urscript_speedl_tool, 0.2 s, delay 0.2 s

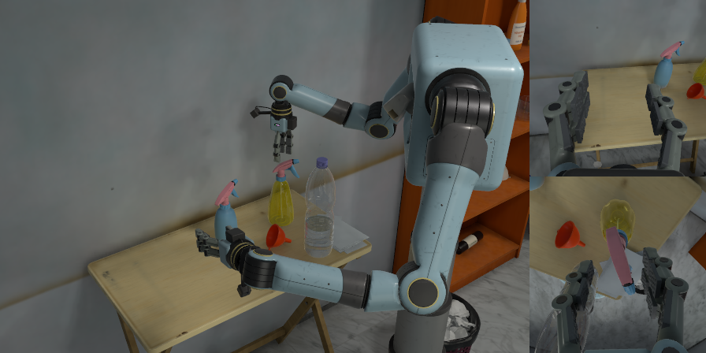R 48 932 1774, 1 100 0, 41 0 91, 54. L -123 837 1195, -48 22 85, 87 4 48, 62. Camera 1187, 0 50 87, 100 1 0

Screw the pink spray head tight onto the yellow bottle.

speedl(in_tool([-0.001, -0.005, 0.111, 0.00, 0.00, 0.00]), a=5) # right
rq_move(123) # right
speedl(in_tool([0.000, 0.000, 0.000, 0.00, 0.00, 0.00]), a=5) # left
rq_move(102) # left
